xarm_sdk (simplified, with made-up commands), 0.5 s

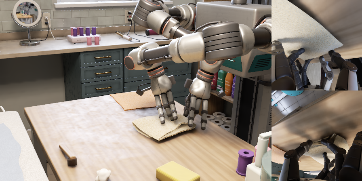R 381 152 25, 28 -15 -95, 34 94 -5, 23, tips 0 -21 145, 23 103 129, 0 19 147, -23 99 132. L 427 116 29, -27 32 -91, -62 -78 -9, 69, tips 0 44 145, 23 -98 133, 0 -43 147, -23 -98 133. Base. Camera 1076 1087 506, -43 -84 -32, -89 45 1
right.set_servo_cartesian([381.5, 151.5, 24.8, -176.8, 18.2, 161.2])
right.set_gripper_position(152)
right.move_thumb(0.0, -21.3, 144.5)
right.move_index(23.0, 102.8, 129.0)
right.move_middle(0.0, 18.9, 146.6)
right.move_ring(-23.0, 99.4, 132.0)
left.set_servo_cartesian([427.4, 116.3, 29.2, -174.1, 24.0, -35.8])
left.set_gripper_position(463)
left.move_thumb(0.0, 43.6, 144.9)
left.move_index(23.0, -97.9, 133.3)
left.move_middle(0.0, -42.7, 146.7)
left.move_ring(-23.0, -98.2, 133.1)
base.move(0.0, 0.0, 0.0)

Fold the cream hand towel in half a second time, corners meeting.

right.set_servo_cartesian([381.8, 152.0, 20.3, -176.8, 18.2, 161.2])
right.set_gripper_position(186)
right.move_thumb(0.0, -21.8, 145.2)
right.move_index(23.0, 103.0, 129.1)
right.move_middle(0.0, 23.4, 147.6)
right.move_ring(-23.0, 103.0, 128.5)
left.set_servo_cartesian([427.1, 116.6, 28.0, -174.4, 24.1, -35.8])
left.set_gripper_position(443)
left.move_thumb(0.0, 44.3, 145.0)
left.move_index(23.0, -102.1, 129.3)
left.move_middle(0.0, -39.3, 146.7)
left.move_ring(-23.0, -102.3, 129.2)
base.move(0.0, -0.1, 0.0)
